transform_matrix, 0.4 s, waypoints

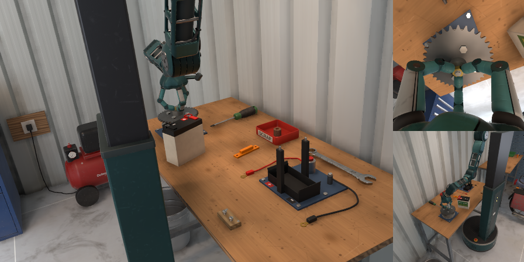R 98 448 92, 0 0 -100, -77 -64 0, 16, tips 0 -17 136, 14 8 135, -14 8 136. Base. Camera -140 -801 573, 21 89 -41, 95 -28 -11
matrix: 0.637 -0.771 -0.003 0.098 -0.771 -0.637 -0.001 0.448 -0.001 0.004 -1.000 0.092; gripper: 0.016; thumb: 0.000 -0.017 0.136; index: 0.014 0.008 0.135; middle: -0.014 0.008 0.136
base: 0.000 0.000 0.000

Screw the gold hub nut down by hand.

matrix: -0.208 -0.978 0.002 0.098 -0.978 0.208 0.001 0.449 -0.002 -0.001 -1.000 0.092; gripper: 0.001; thumb: 0.000 -0.012 0.133; index: 0.008 0.005 0.132; middle: -0.007 0.004 0.131
